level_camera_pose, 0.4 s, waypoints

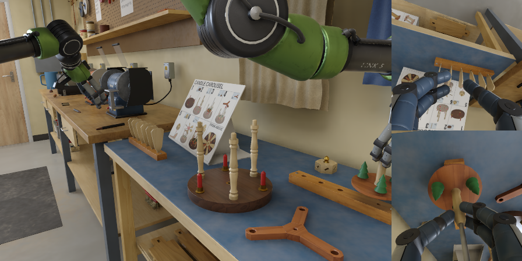R 407 222 591, -20 93 31, -85 0 -53, 6, tips 0 -10 144, 12 12 146, -12 12 147. L -328 129 941, 33 87 37, -71 -3 70, 17, tips 0 18 146, 12 -17 146, -12 -17 146. Base. Camera 361, -1 24 97, 100 3 0
R602555398480593531415500447006t500500500i500500500m500500500 L418532485533587537429497570017t500500500i500500500m500500500 B500500500

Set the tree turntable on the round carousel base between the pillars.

R587542407476595520426495433000t500511495i500489496m500488495 L418532485533587537429497570018
